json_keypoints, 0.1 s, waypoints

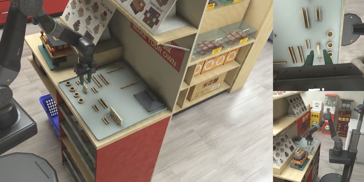R 489 -91 89, 0 1 -100, -99 17 0, 32. Base. Camera -240 -1009 1179, 57 44 -69, 70 -70 12
{"arm": {"points": [489.3, -91.9, 208.7, 514.7, -95.6, 88.7, 463.7, -86.7, 88.8]}, "base": [0.0, 0.0, 0.000]}

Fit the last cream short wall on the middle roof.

{"arm": {"points": [489.5, -90.9, 205.3, 514.9, -95.1, 85.3, 463.9, -86.2, 85.3]}, "base": [0.0, 0.3, 0.000]}
